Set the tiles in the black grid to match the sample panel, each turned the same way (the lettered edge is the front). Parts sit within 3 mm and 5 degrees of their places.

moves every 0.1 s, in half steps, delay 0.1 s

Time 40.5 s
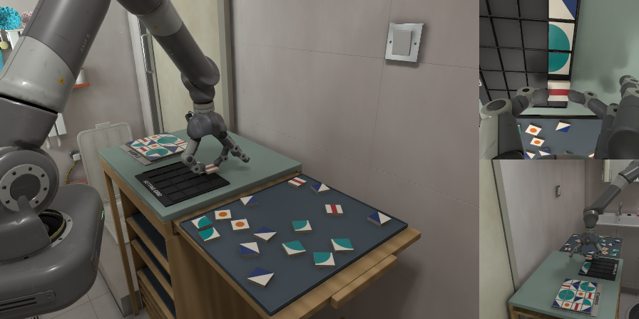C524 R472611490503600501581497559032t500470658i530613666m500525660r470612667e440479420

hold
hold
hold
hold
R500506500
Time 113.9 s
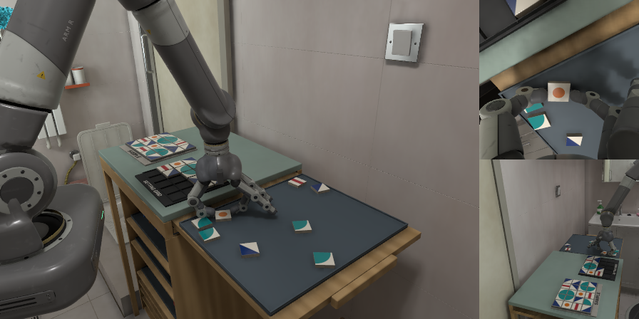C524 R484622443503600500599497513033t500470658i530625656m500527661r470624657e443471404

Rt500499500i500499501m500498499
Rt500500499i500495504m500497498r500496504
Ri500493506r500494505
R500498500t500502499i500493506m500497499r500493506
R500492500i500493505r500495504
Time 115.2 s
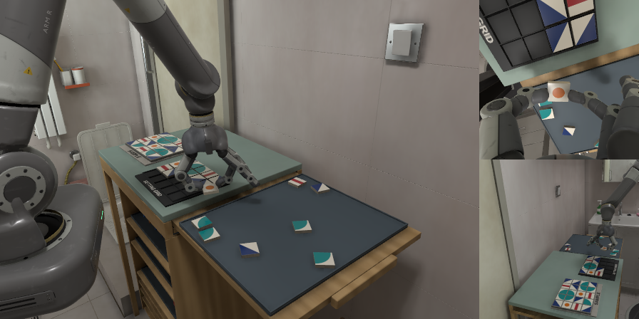C524 R472606457503600501594496533032t500470658i530613666m500525660r470614665e432466400

R435500575500474500500
R435500575500474500500
R435502573500476500500
R441506568502478500500
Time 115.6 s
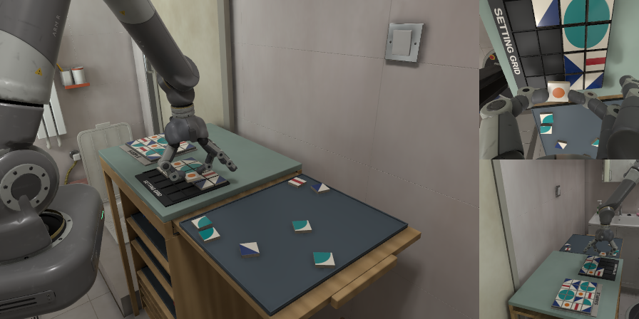C524 R458606474503600501586497551032t500470658i530613666m500525660r470614666e430469408

R451514558502486500500
R463522545500494500500
R478524525
R489520510
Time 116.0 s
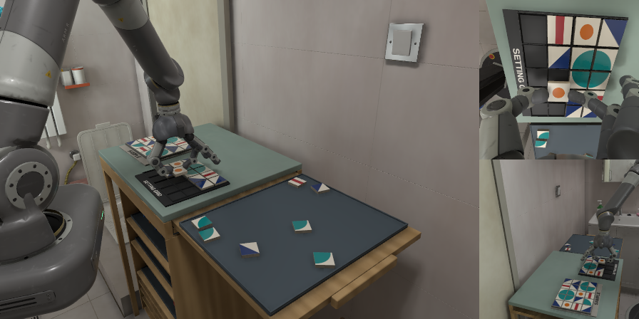C524 R448610486503600501581497558032t500470658i530613666m500525660r470614666e429473416

R498510501
R500502500
R500500500502500500500
hold
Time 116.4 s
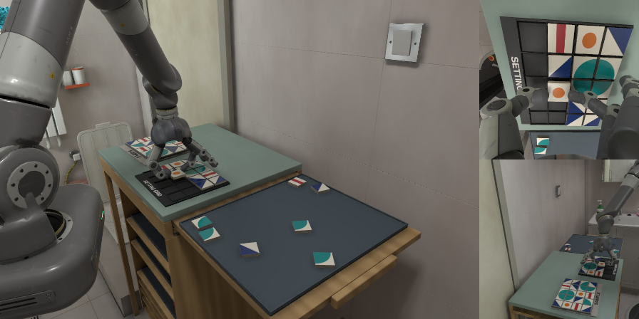C524 R447612487503600501581497558032t500470658i530613665m500525660r470614666e429473417

hold
hold
R500504500
R500510500
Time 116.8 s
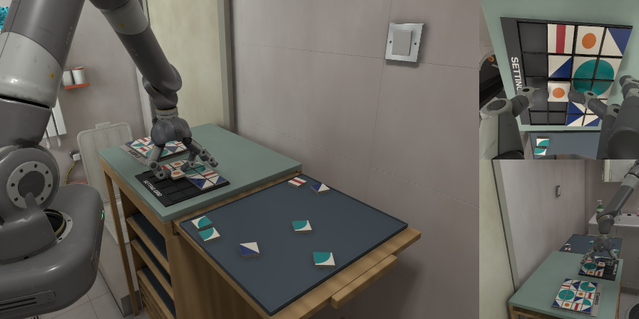C524 R447612486503600502581497558032t500470658i530613666m500525660r470614666e429473417

R500512500500498500500
R500510500
R500506500
hold
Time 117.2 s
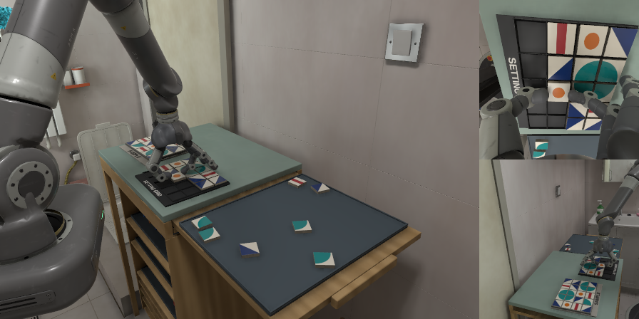C524 R447615487503600502581497559032t500470658i530613666m500525660r470614666e430474418

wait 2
R500500498t500501500m500499500
Rt500501500m500499500
Rt500498500m500502500
R500498500t500497500m500503500
R501482494t500495500i500501499m500506500r500501499
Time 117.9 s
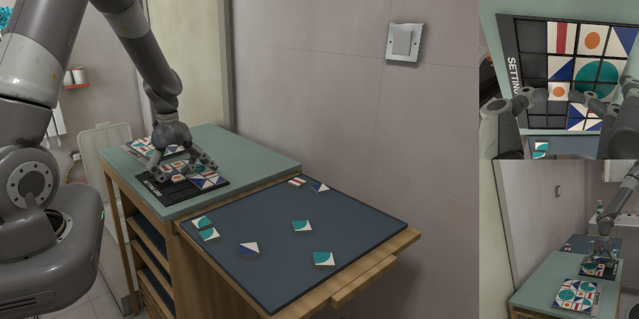C524 R447615486503600502581497559034t500469658i530613666m500527661r470614666e430474418

R508464483t500497500i500506496r500506496
R520460458500504500500i500507495r500508494
R533466432500506502500i500507495r500508494
R539480415500506502500i500506495r500505496
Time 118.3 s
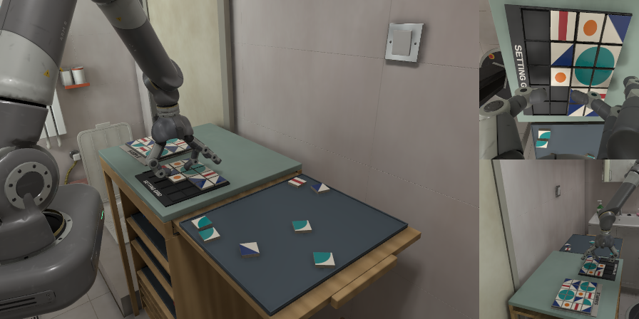C524 R451607478502600502582497557042t500466658i530619661m500531661r470622659e429469408

R543492407498506500500i500505496
R544498408498506500500r500502498
R542500409498508501500
R543500407498508500500
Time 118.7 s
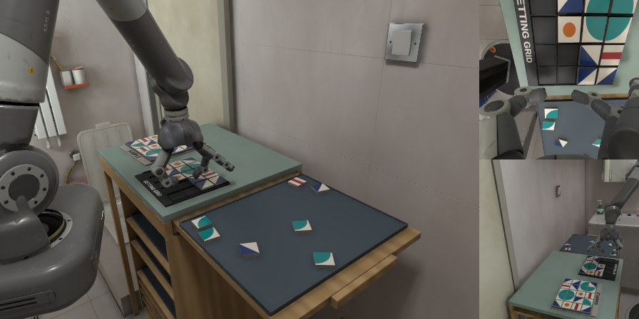C524 R461606457502600502585497553042t500466658i530624657m500531661r470624658e429464397

R545500408500506500500
R543500407500506500500
R543504407498508500500
R542516411498508500500
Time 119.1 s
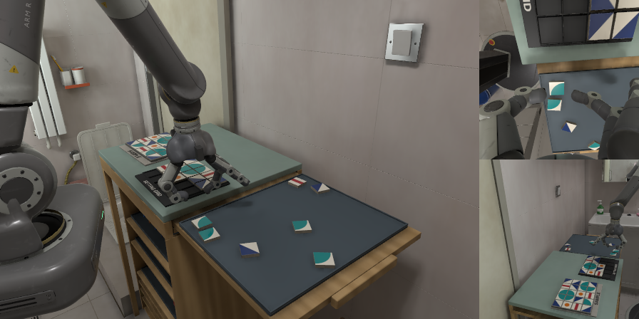C524 R471606436502600502588497548042t500466658i530624657m500531661r470625657e428461387

R537528420498506500500
R526542442498504500500
R516552469
R508544485
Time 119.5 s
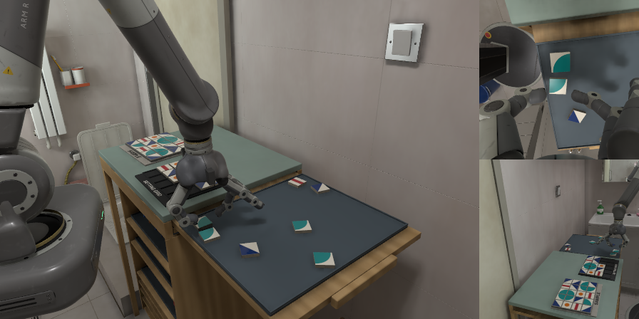C524 R477615423502600502589497545042t500466658i530624657m500531661r470625657e434463388

R503528495
R499512498
R498504500
hold
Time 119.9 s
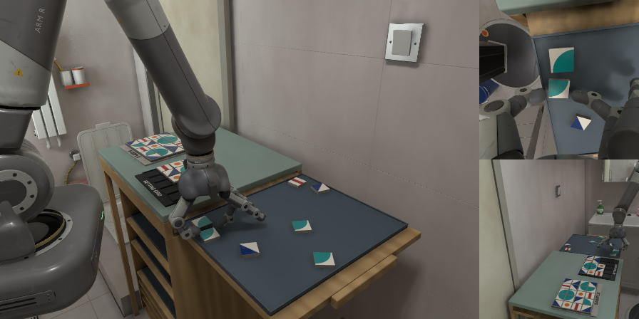C524 R477619422503600501589497545042t500466658i530624657m500531661r470625657e437464390

hold
R500504500
R500510500
R500510500
R500508500
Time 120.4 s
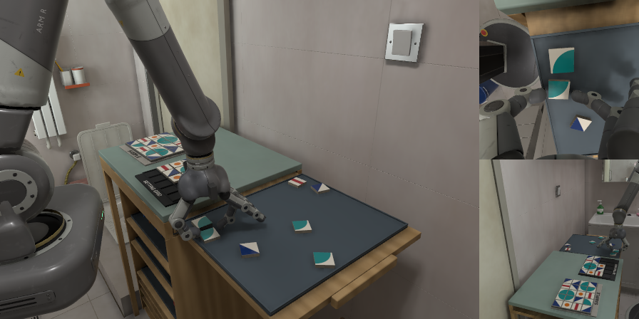C524 R477621422503600501589497545042t500466658i530624657m500531661r470625657e439465391

R500506500
hold
hold
hold
